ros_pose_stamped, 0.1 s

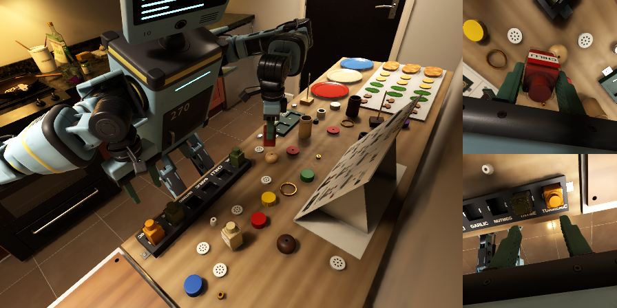R 343 -375 1039, 0 1 -100, -2 -100 -1, 55. L 448 33 1007, -4 -5 -100, -53 85 -2, 44. Base. Camera 805 -542 1479, -53 56 -64, 78 62 -10
right_pose: {position: {x: 0.3426, y: -0.3752, z: 1.0390}, orientation: {x: -1.000, y: 0.010, z: 0.002, w: 0.003}}
right_gripper: {position: 0.0546}
left_pose: {position: {x: 0.4485, y: 0.0328, z: 1.0068}, orientation: {x: 0.275, y: -0.961, z: 0.018, w: 0.024}}
left_gripper: {position: 0.0436}
base: {forward: 0.0000, left: 0.0000, turn_left: 0.000}

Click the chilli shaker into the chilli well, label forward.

right_pose: {position: {x: 0.3424, y: -0.3749, z: 1.0388}, orientation: {x: -1.000, y: 0.010, z: 0.002, w: 0.003}}
left_pose: {position: {x: 0.4169, y: -0.0144, z: 1.0242}, orientation: {x: 0.182, y: -0.983, z: 0.025, w: 0.029}}
left_gripper: {position: 0.0345}
base: {forward: -0.0001, left: 0.0000, turn_left: 0.000}
